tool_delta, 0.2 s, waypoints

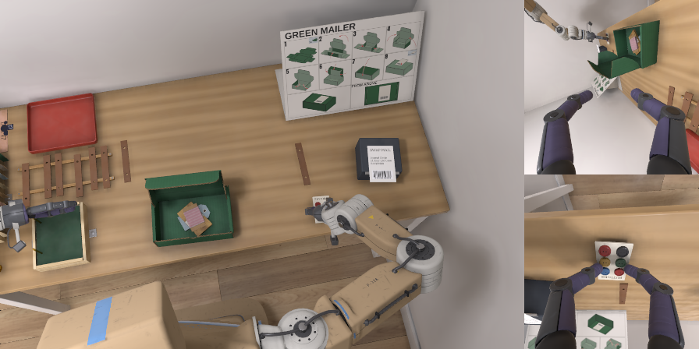R 182 1406 413, -4 93 37, -100 0 -10, 32, tips 0 -21 146, 0 27 147. L -474 1187 353, 90 34 28, -38 92 12, 57, tips 0 37 146, 0 -36 147. Base. Camera 1438, 0 94 35, 100 0 0

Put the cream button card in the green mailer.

R493517475496502499485t500504499i500492498 L500500500500500500501t500500500i500500500
